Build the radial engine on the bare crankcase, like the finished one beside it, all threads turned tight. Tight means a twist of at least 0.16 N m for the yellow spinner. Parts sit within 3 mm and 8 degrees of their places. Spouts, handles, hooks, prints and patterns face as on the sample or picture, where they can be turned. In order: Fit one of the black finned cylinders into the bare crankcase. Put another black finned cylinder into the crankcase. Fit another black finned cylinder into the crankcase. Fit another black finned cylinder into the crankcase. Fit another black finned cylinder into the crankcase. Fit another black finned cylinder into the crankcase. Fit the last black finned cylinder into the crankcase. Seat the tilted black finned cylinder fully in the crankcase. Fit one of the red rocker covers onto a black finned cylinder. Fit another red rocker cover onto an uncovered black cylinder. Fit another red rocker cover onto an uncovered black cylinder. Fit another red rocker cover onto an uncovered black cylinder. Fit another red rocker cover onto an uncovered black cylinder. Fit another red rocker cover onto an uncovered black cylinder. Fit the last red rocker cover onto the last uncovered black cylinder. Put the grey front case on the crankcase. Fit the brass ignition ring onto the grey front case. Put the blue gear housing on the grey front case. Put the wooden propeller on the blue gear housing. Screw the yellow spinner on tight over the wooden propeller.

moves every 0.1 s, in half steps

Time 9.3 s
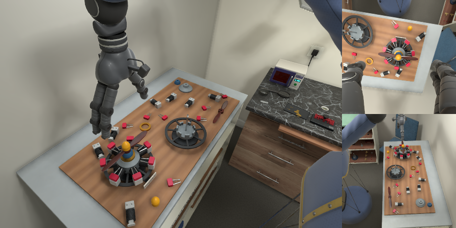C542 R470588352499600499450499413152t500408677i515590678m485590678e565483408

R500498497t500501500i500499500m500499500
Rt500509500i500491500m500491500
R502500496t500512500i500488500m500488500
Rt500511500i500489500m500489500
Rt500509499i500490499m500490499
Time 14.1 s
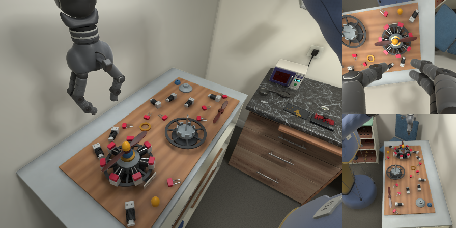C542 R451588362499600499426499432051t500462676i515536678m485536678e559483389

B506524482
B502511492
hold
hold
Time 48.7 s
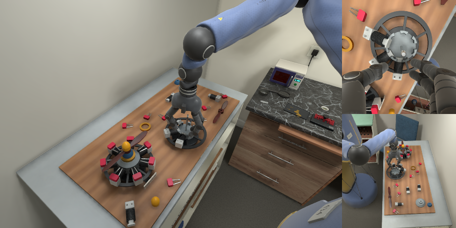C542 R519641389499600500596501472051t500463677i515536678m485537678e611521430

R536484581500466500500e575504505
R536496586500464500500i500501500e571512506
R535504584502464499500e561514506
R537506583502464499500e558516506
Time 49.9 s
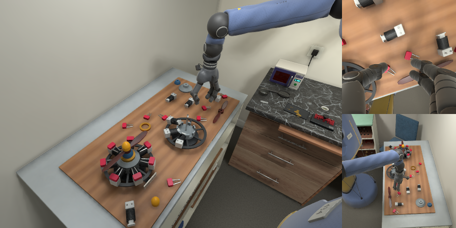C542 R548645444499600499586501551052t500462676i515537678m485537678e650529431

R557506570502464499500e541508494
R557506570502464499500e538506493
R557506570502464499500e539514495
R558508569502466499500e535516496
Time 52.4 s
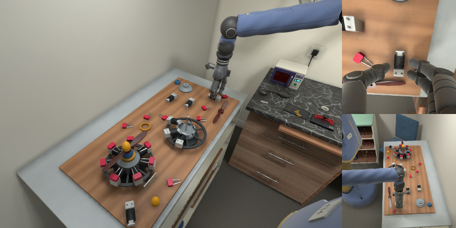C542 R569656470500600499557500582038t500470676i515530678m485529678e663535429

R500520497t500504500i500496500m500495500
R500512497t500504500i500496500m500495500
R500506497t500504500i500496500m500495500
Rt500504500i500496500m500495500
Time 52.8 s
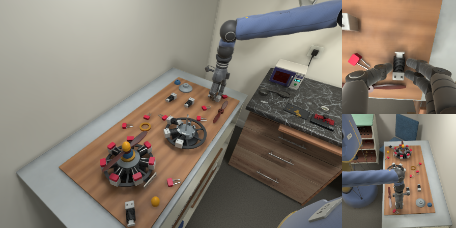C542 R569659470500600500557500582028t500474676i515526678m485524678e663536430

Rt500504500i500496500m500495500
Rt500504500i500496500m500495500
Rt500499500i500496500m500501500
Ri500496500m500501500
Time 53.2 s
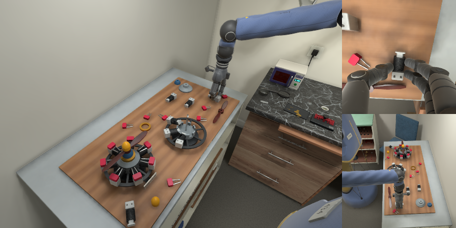C542 R569659470500600500557500582025t500475677i515522678m485522678e663537430

Rt500505498i500498499m500495498
R499490496t500518494i500490497m500486496
R498480494t500528488i500483493m500479492
R494468477t500529487i500480492m500477491
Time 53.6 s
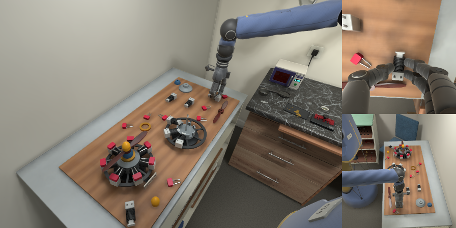C542 R569656469500600500557500582019t500479676i515520677m485521678e663536429

R489462453500502500500i500479492m500476491e508486494
R479462425500508500500m500476490e505484494
R473470404500514500500e502488496
R472474395500516500500e499492498
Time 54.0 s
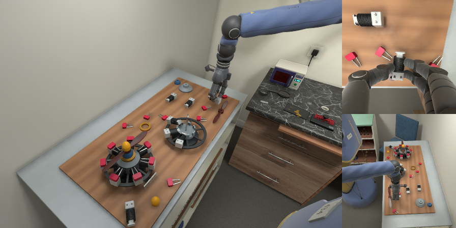C542 R565650452500600500563500578019t500479676i515520677m485521678e665532428

R472478393498516501500e494492499
R470482394497516500500
R464480396497514500500
R460480397500514500500
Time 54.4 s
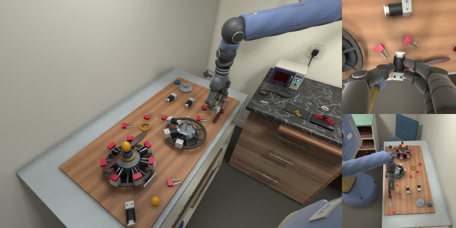C542 R558646430500600500571500570019t500479676i515520677m485521678e662529428

R457480396500516500500e458480505
R454482399498516501500e450476504
R450480400498516501500e440474504
R447480402497516500500e431476506
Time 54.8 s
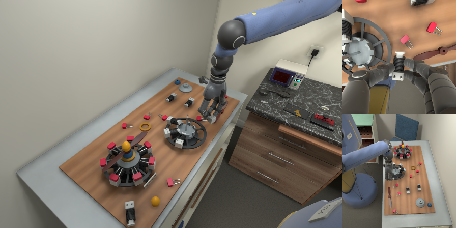C542 R547642409500600501579500561019t500479676i515520677m485521678e649523429

R442482406497514500500e425478505
R440484407498514501500e417480501
R443488407498514501500e418480498
R448496417498514501500
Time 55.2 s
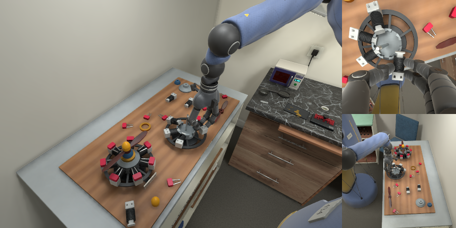C542 R535640389500600500586500552019t500479676i515520677m485521678e630517429

R457506432498510501500
R474514460
R491518482498502501500
hold
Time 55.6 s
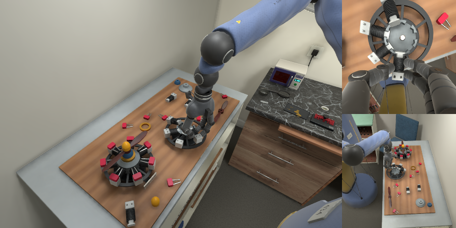C542 R530643382499600500587500548019t500479676i515520677m485521678e619517429

R500502497
hold
hold
R500500497500496500500
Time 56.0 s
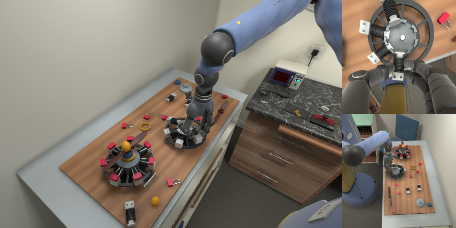C542 R530643382499600500587501549019t500479676i515520677m485521678e619518429

R502506496500494500500
R500508497
R500508497500498500500
R499510498498498497500
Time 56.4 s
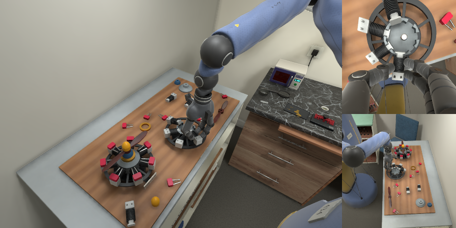C542 R531646382499600499586501551019t500479676i515520677m485521678e619519430

R499510498495500496500
R499512498492500496500
R500516497492500496500e501512504
R500520497494500495500e498514507
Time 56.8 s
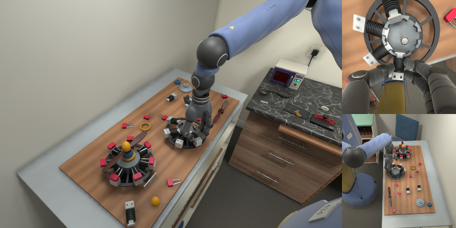C542 R530648382502600494586501551019t500479676i515520677m485521678e618521431

R499520496495500496500e495520506
R499520496
R500516497
R500516497
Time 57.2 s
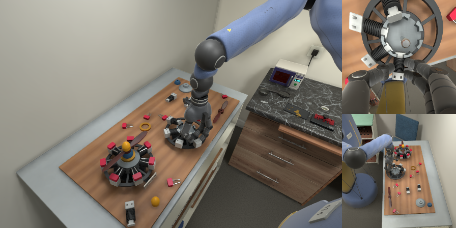C542 R530650382503600493586501551019t500479675i515520677m485521678e617523431

R500518497500500500500
hold
hold
R502510496503500500500t500521491i500484495m500482493
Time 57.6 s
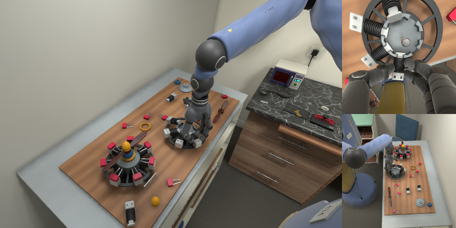C542 R530650382502600495586501551019t500479675i515520676m485521678e617523431

R502504496508500504500t500507497i500494498m500494498
R501502494508500504500t500499500i500501500m500501500
R501498494505498504500t500498500i500502500m500502500
R502492496t500497500i500503500m500503500
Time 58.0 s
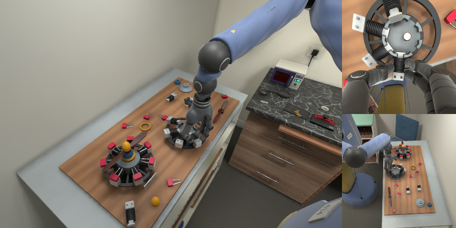C542 R530650382499600500586501552024t500477675i515523677m485524678e617522431

R502482496t500496500i500503500m500503500
R498460491502502499500t500486501i500513501m500512500
R491444482m500512500e500466487
R473452452500506500500i500510501e468462482
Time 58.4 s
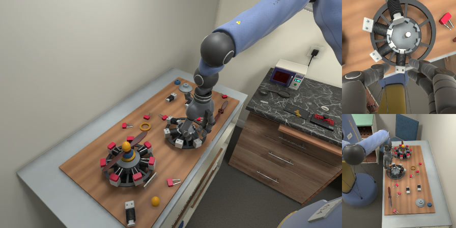C542 R529641379499600500586501550046t500465676i515533678m485534678e617517429

R455472423500510500500t500495500i500505500
R446492408500510500500t500498500
R443504405500510500500e393494480
R445510406500510500500e392498475
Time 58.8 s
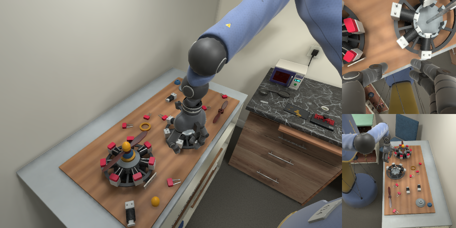C542 R517640360500600501590500543052t500462676i515536678m485536678e596512424

R445512406500510500500e393502474
R441510409498510501500e396506467
R437510412498510501500e396508464
R432510416498510501500e400510459
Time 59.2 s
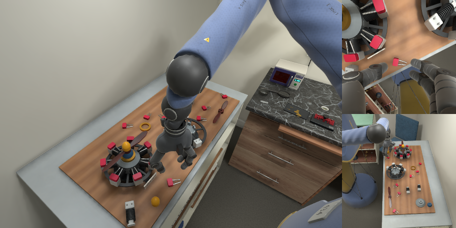C542 R504643341500600501593500536052t500462676i515536678m485537678e571511415

R430512420500510500500
R427512423500510500500
R424510425500510503500
R422510426500510503500e417516448
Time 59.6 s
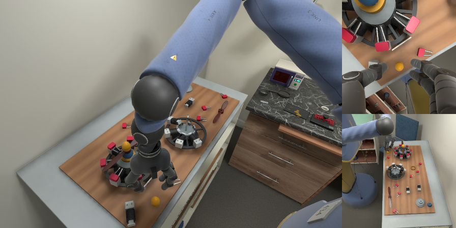C542 R490646327500600501595500530052t500462676i515536678m485537678e548514404

R425510429500510503500e421518447
R431510437500508503500e431518450
R444510447500506503500
R464512467
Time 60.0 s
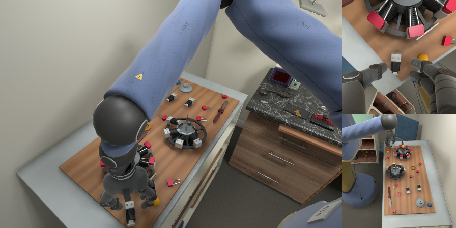C542 R474648312499600501597500524052t500462676i515536678m485537678e532517392

R482512484
R495508494500500500500
hold
hold
hold
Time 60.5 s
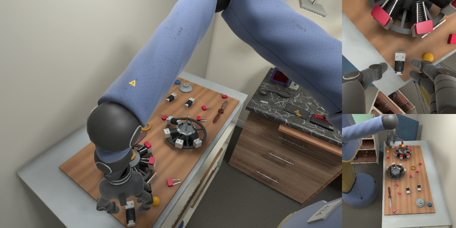C542 R472650311499600501597500523052t500462676i515536678m485537678e529519390

hold
hold
R502500499
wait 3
R500504497t500505500i500496500m500495500
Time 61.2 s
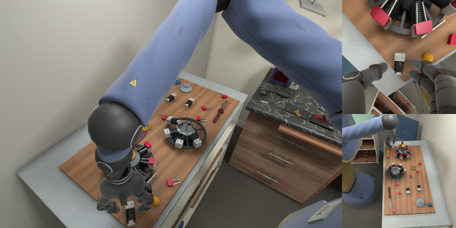C542 R472650312499600501597500523052t500462676i515536678m485537678e530519391

R500510497
R500520497i500496500m500495500
R499526496t500505500i500496500m500495500
R499526496t500505500i500496500m500495500
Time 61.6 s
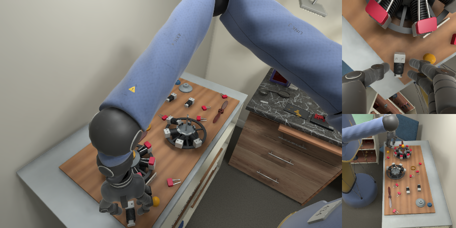C542 R473655312500600501597500524042t500467676i515532678m485531678e528522391

R500520497i500496500m500495500
R500514497t500505500i500496500m500495500
R500508497t500504500i500496500m500495500
Rt500504500i500496500m500495500
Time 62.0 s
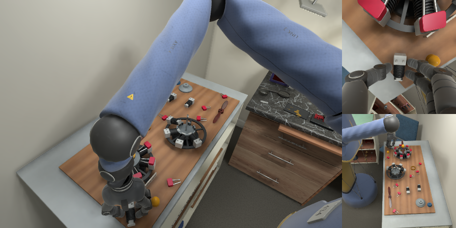C542 R473658311500600501597500523031t500473676i515528678m485525678e527525391

Rt500504500i500496500m500495500
Rt500504500i500496500m500495500
Rt500504500i500496500m500495500
Rt500501500i500501500m500499500
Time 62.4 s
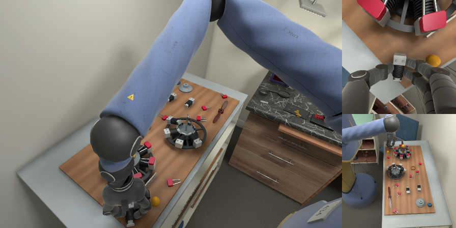C542 R473658311499600501597500523023t500477677i515524678m485521679e527525391

Rt500510496i500493498m500492497
R500492497t500521491i500485495m500484493
R500482497t500529486i500478491m500477490
R499456498i500479492
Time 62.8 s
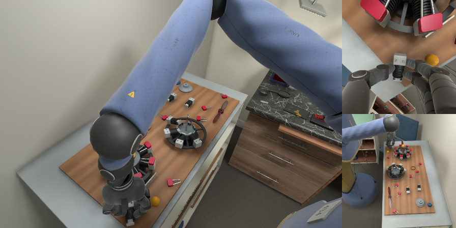C542 R473656312499600501597500523019t500479676i515522677m485520678e527524391

R501432502500502500500i500478492m500477491e527454502
R511414514e544442511
R525410532500502500500e562442525
R539430556500504500500i500479492m500478491e580458544
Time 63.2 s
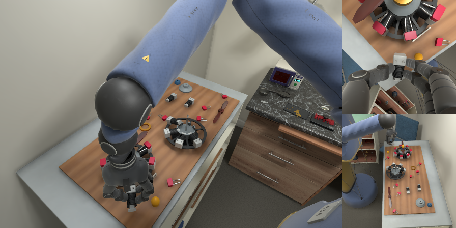C542 R475640315499600501598501522019t500479676i515522677m485519678e537512393

R550454577e591476558
R556468588499504498500e598484563
R559474591499506498500
R557478590
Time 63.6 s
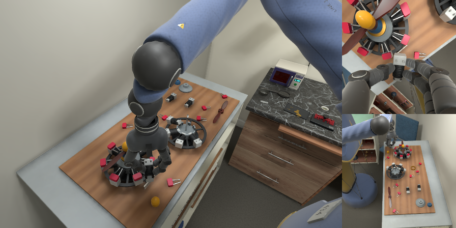C542 R489632337498600500598502518019t500479676i515522677m485519678e558507406

R556478588502504499500
R553476591502504499500e602492543
R551478592502504499500e601494538
R549476596502504499500e603498534
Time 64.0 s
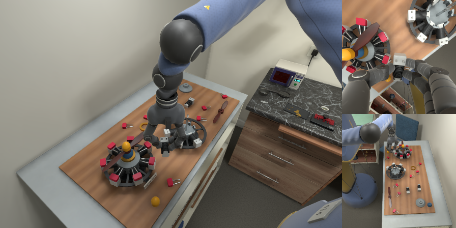C542 R499628355498600500599502516019t500479676i515522677m485519678e581506417

R545476597500504497500e599502529
R541476598502504499500e594504526
R539476599502504499500e590504521
R538478597502504499500e583486506
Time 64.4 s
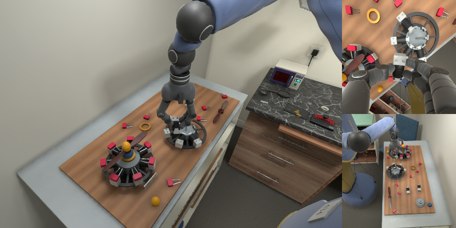C542 R510623379499600499599501513019t500479676i515522677m485519678e603506422

R535476600502504499500e576472494
R533474601502504499500e572482497
R533480601502504499500e565502505
R532494599502504499500e556516510
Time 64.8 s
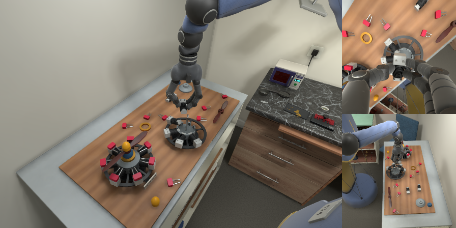C542 R518619402499600499600501510019t500479676i515522677m485519678e619503422

R529516592503504500500e544526514
R518552562503506500500e519538521
R509586528e495550526
R502594506e485562529
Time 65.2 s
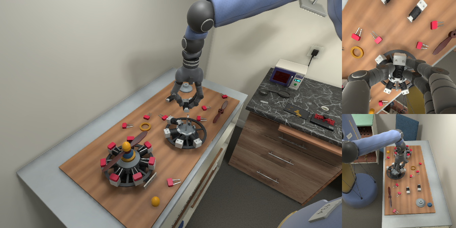C542 R521632414500600499600501507019t500479676i515522677m485519678e624510426

R498580497503502500500e487564528
R501554494
R502532496
R502512496
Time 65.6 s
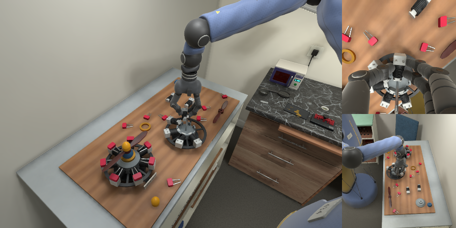C542 R521643414499600500600501506019t500479676i515522677m485519678e622519430

hold
hold
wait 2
R499500496498496501500
R499502496498494501500
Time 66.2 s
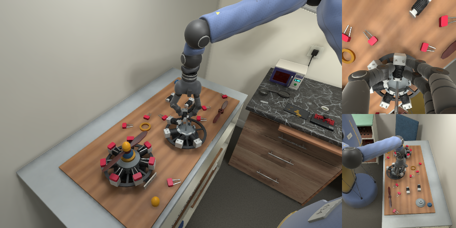C542 R521644414499600500600501507019t500479676i515522677m485519678e622520430

R500506497
R499508496
R499508496504500499500
R499510496508500501500
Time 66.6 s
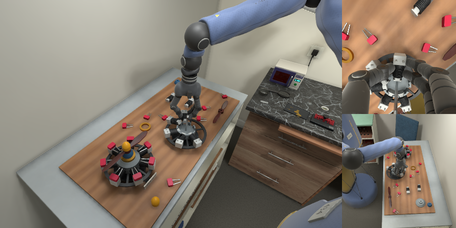C542 R521646414499600500600501509019t500479676i515522677m485519678e621521431

R501512494508500501500
R501514494508500501500
R499518496508500501500
R500520497507500499500
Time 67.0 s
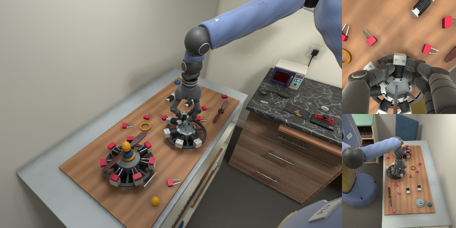C542 R521648414498600506600501509019t500479675i515522677m485519677e620521431

R500518497
R499516496
R500516497500500500500t500526488i500478491
R500516497
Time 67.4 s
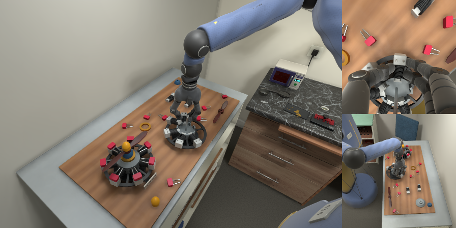C542 R521650414499600507600501509019t500479675i515523677m485520677e619522431

R500516497500500500500
hold
hold
R500510497494500499500t500514495i500489497m500488497
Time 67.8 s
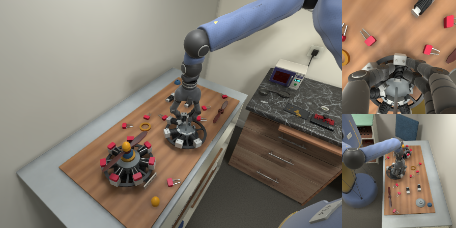C542 R521650414498600506600501509019t500479675i515523677m485520677e619523431

R499504498490500500500t500499500i500499500m500499500
R500500500492500499500t500498500i500501500m500501500
R500496497494500499500t500497500i500502500m500502500e506502501
R500490497t500497500i500504500m500504500e507496499
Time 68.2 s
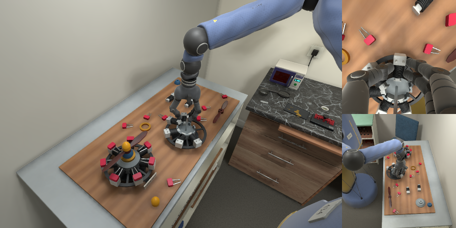C542 R521650414499600500600501509024t500477675i515525678m485522677e620523431

R502480499t500492500i500508500m500509500e509494498
R502466506500504500500t500487501i500513500m500514500e515490496
R505456516500510500500t500488501i500509500e519488495
R511468540500520500500e524496499
